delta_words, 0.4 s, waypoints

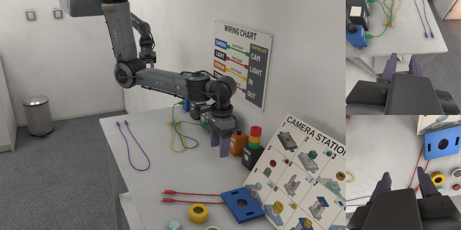R 149 538 897, 0 100 1, 31 1 -95, 60. L -135 503 1659, 11 57 -82, -99 0 -14, 30. Base. Camera 685, 0 42 91, 100 1 0

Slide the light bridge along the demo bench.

R right 35 down 2 near 81 tipaway 0 L right 0
